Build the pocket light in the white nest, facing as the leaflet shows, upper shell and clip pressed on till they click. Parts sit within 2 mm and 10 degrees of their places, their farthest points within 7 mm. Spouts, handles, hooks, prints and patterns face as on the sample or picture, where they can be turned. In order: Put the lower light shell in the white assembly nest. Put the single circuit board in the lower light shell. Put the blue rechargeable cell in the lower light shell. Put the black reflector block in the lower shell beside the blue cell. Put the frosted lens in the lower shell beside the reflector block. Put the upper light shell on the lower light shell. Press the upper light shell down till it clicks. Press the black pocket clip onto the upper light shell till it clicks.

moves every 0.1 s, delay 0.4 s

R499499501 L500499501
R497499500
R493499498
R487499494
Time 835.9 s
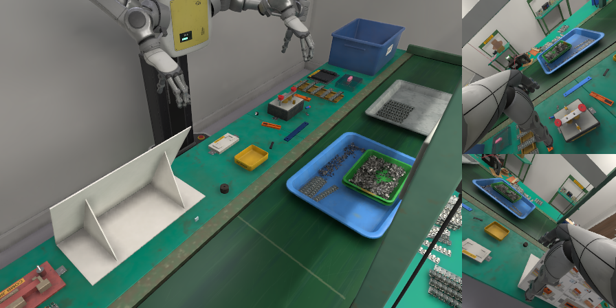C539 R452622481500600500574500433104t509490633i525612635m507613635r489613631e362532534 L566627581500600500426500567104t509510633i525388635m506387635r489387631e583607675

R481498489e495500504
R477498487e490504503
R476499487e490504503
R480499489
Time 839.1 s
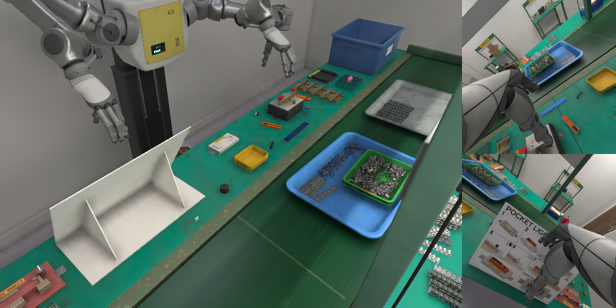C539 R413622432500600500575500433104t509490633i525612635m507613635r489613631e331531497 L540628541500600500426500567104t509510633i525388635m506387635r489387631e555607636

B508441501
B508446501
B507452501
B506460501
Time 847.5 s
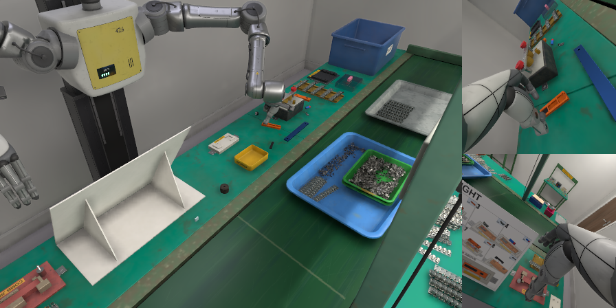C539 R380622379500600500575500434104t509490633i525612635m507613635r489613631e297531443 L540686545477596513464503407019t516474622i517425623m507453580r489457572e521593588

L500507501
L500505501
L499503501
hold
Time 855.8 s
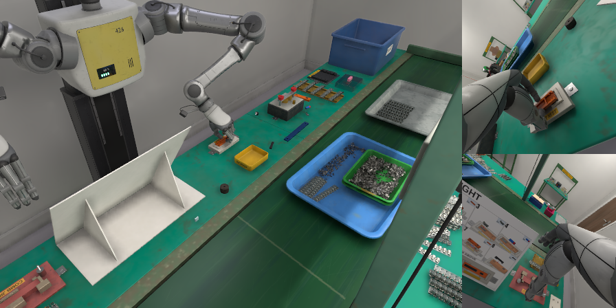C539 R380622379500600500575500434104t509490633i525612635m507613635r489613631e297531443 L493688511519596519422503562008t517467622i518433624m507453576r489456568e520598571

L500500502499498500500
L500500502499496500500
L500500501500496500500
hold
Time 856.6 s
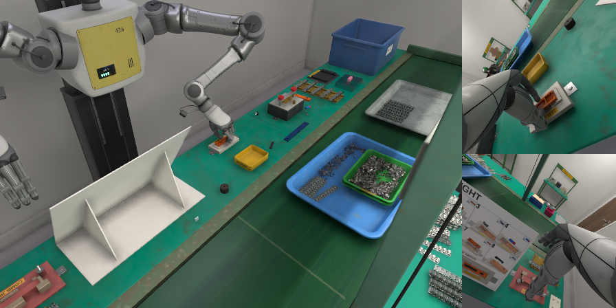C539 R380622379500600500575500434104t509490633i525612635m507613635r489613631e297531443 L492688511519596518422503562008t517467622i518433623m507453576r489456568e520598571

hold
Lt500501500i500499500
Lt500502500i500499500
Lt499504500i499497500
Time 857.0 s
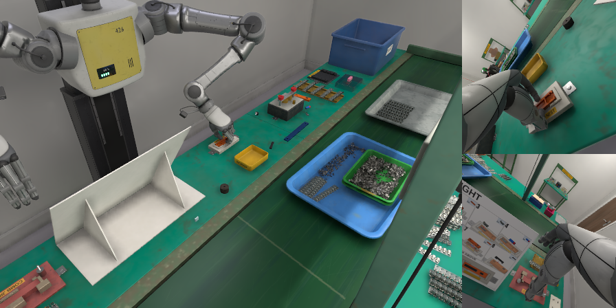C539 R380622379500600500575500434104t509490633i525612635m507613635r489613631e297531443 L492689511519596518423503564008t517467622i518433624m507453576r489456568e520598571

Lt499506500i499495500
hold
Lt499504500i500498500
hold
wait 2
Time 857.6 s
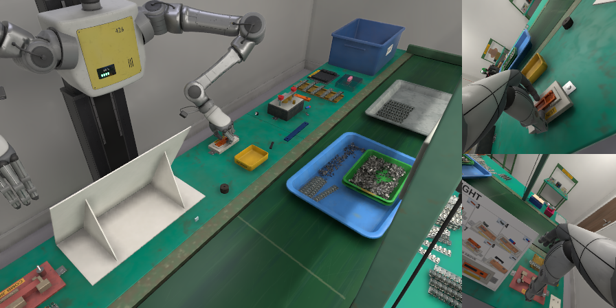C539 R380622379500600500575500434104t509490633i525612635m507613635r489613631e297531443 L492689511519596518423503564014t516471622i518429624m507453576r489456568e520598571

L500497501
L500494502t500499500
L500489502t500498500m500500501r500500501
L501485502499499500500i500502500m500500504r500501503e501488503
L508480505499497500500t501496500i501505500e502481508
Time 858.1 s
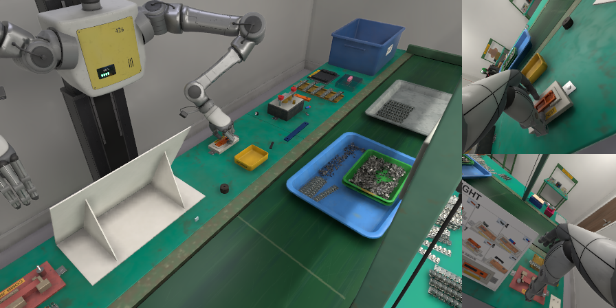C539 R380622379500600500575500434104t509490633i525612635m507613635r489613631e297531443 L492689511519596518423503564018t516475622i518427624m507453576r489456568e520598571

L515476510500496500500t501495500
L524473516500493501500i500503500r500500501
L532471521499490501500t501496500
L538471524498488501500t500496499i500505498m500500499r500500499e496470542
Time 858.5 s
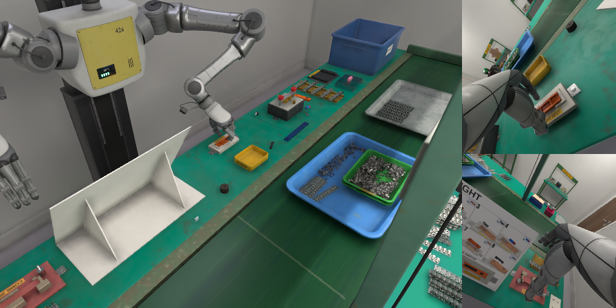C539 R380622379500600500575500434104t509490633i525612635m507613635r489613631e297531443 L493684511519597518422504563016t516473622i518428624m507453579r489456570e520595572

L541470525498488500500t500499500i500501500m500499500r500500501e493468541
L542473527499487500500t500498500i500502499r501500500
L543476527499486500500t500500501i500498501m500500501r500500501
L544483528499485500500
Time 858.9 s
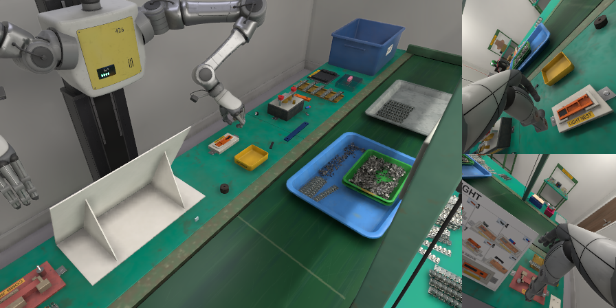C539 R380622379500600500575500434104t509490633i525612635m507613635r489613631e297531443 L504673518516597519416503553009t517468622i518431624m507453580r489457571e521585584

L545488529498485500500
L547494530498484500500e491491523
L548497530498483500500
L548498529498482499500
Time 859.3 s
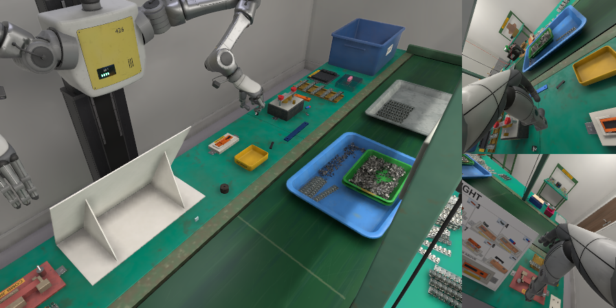C539 R380622379500600500575500434104t509490633i525612635m507613635r489613631e297531443 L522662529511597519407503536007t517466622i518433623m507453580r489457571e517573602

L548499530498482499500
L548499531498482499500
L548499531498482499500e499499503
L547500530498483499500e501500498
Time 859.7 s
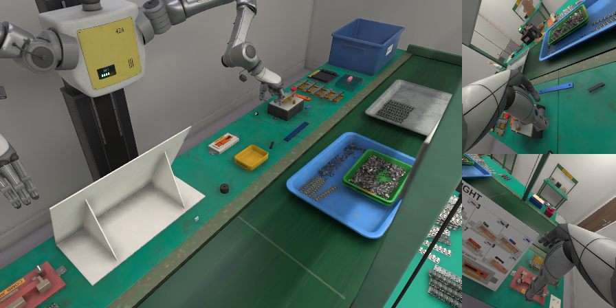C539 R380622379500600500575500434104t509490633i525612635m507613635r489613631e297531443 L543660541505598519401503512008t517467622i518432624m507453580r489457572e513570613

L546502529499484499500e503503495
L544509527499487498500e505508492
L540517525499490498500
L535525522500494499500
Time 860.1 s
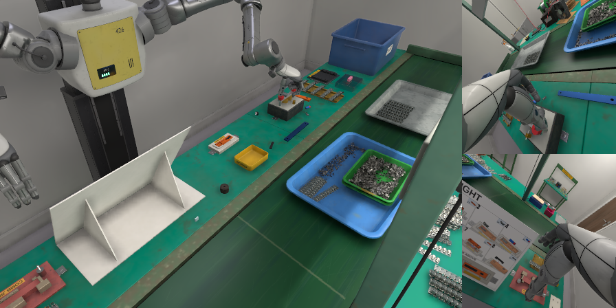C539 R380621379500600500575500434104t509490633i525612635m507613635r489613631e297531443 L563660553500599516401503485008t517467622i518432624m507453580r489457572e512570618

L529530518500497499500
L521529513
L513524509
L506516504
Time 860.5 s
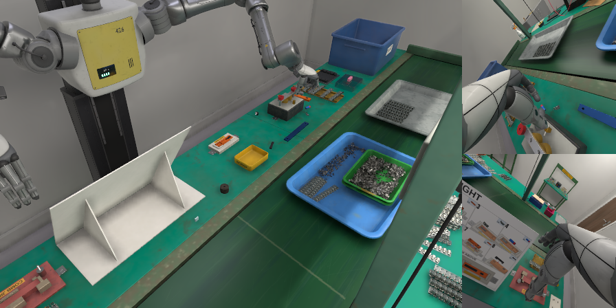C539 R380622379500600500575500434104t509490633i525612635m507613635r489613631e297531443 L581666564498599514405503468008t517467622i518432624m507453580r489457572e513572615

L501509501
hold
hold
hold
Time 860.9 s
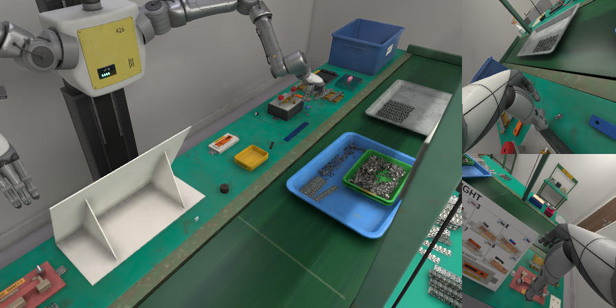C539 R380622379500600500575500434104t509490633i525612635m507613635r489613631e297531443 L590677569498599515406503466008t517467622i518432624m507453580r489457572e516580612

hold
hold
L498502500
L497506500
L495511499
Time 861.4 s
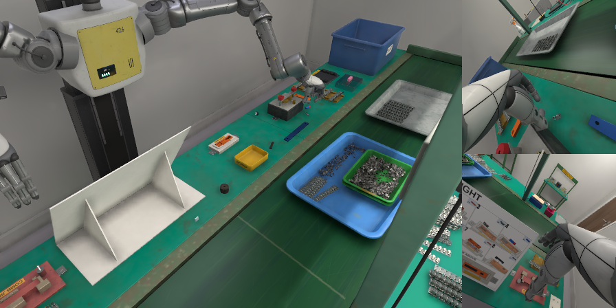C539 R380622379500600500575500434104t509490633i525612635m507613635r489613631e297531443 L590678569499599514406504467008t517467622i518432624m507453580r489457572e516581611

L493515498e502505494
L492517498
L493517498
L495516500
L498513501
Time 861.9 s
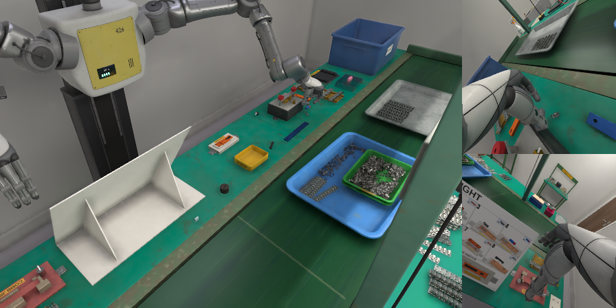C539 R380622379500600500575500434104t509490633i525612635m507613635r489613631e297531443 L589681569499599515406504467008t517467622i518432624m507453580r489457572e516583611

L499510501
L499507500
L499504500
hold
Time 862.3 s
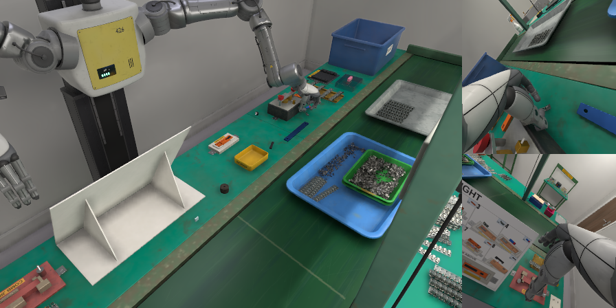C539 R380622379500600500575500434104t509490633i525612635m507613635r489613631e297531443 L587689568499599515406504467008t517467622i518432624m507453580r489457572e517586609

L499500501
Lt501498500i500502500
Lt501495500i500505500
Lt501495500
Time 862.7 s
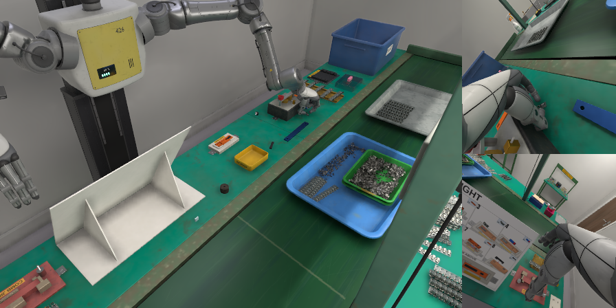C539 R380622379500600500575500434104t509490633i525612635m507613635r489613631e297531443 L587692568499599515406504467008t517467622i518432624m507453580r489457572e518588608

Lt501495500i500505500
Lt500498499i500502499r500500499
Lt500497499i500503499m500500498r500500498
Lt500498500i500503500m500499500r501500500
Lt500498499i500502499m500500499r500500499
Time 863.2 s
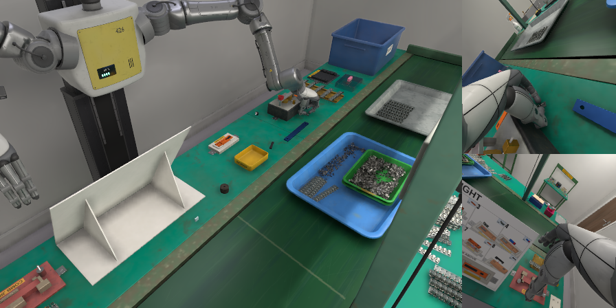C539 R380622379500600500575500434104t509490633i525612635m507613635r489613631e297531443 L587693568499599514406504467001t518462623i519436624m507453580r489457572e518588608

Lt500498500i500502499m500500498r500500498
Li500502499m500500497
Lr500499497
Lm500500498
Lt500497499
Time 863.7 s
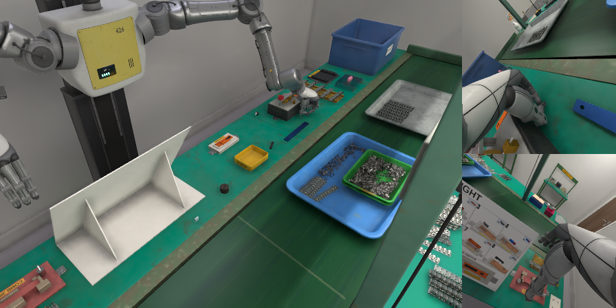C539 R380622379500600500575500434104t509490633i525612635m507613635r489613631e297531443 L587693568499599514406504467000t518459622i519439624m507453579r490457571e518588608

Lr500500499
hold
hold
L499497500
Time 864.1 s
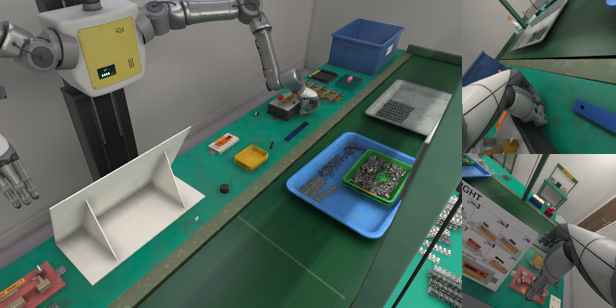C539 R380622379500600500575500434104t509490633i525612635m507613635r489613631e297531443 L587693568499599514406504467000t518459622i519439624m507453576r489456567e518588608

L499494500
L500491501
L500490501
L499491500
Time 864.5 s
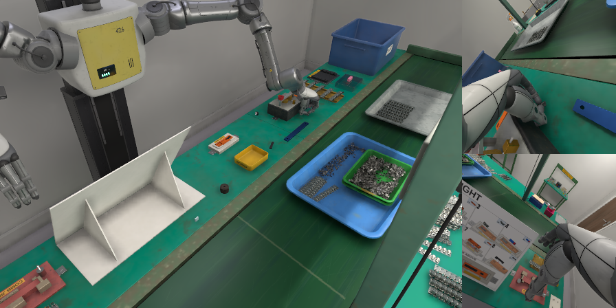C539 R380622379500600500575500434104t509490633i525612635m507613635r489613631e297531443 L587693568499599514406504467000t518459622i519439624m507453575r489456566e518588608

L499493500
L499495500
hold
hold
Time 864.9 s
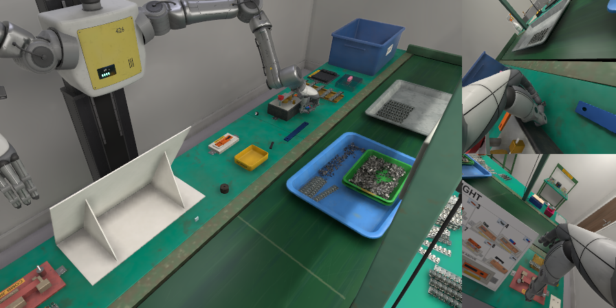C539 R380622379500600500575500434104t509490633i525612635m507613635r489613631e297531443 L587690568499599514406504467000t518459622i519439624m507453575r489456566e517587609

hold
L499497501
L499493501
L499484500
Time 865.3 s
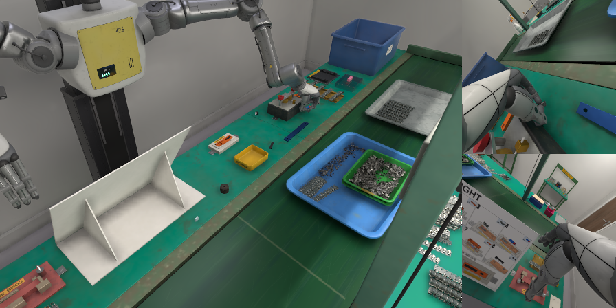C539 R380622379500600500575500434104t509490633i525612635m507613635r489613631e297531443 L587688568499599514406504467000t518459622i519439624m507453575r489456566e517586609

L499474500e498486503
L499463500e496480506
L498456500e494477509
L492456497500502500500e493479511
L485462492500505500500e492481512
